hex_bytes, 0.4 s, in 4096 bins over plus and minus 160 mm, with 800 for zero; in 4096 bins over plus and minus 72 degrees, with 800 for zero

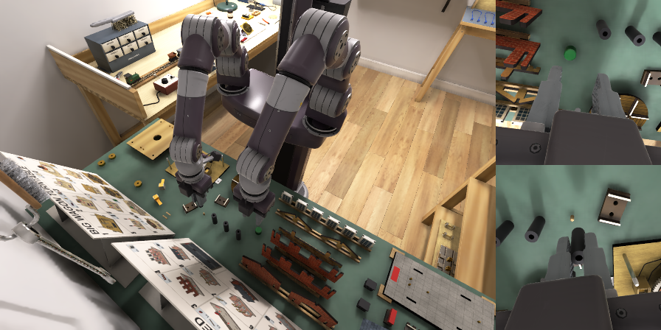R -148 660 406, 0 100 -2, -85 1 53, 15. L 19 615 326, 0 100 1, -82 0 57, 34. Base. Camera 1508, 1 77 64, 100 -1 0

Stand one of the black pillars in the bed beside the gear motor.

699BD06867FB800576ECD800800800800800800A25800800800
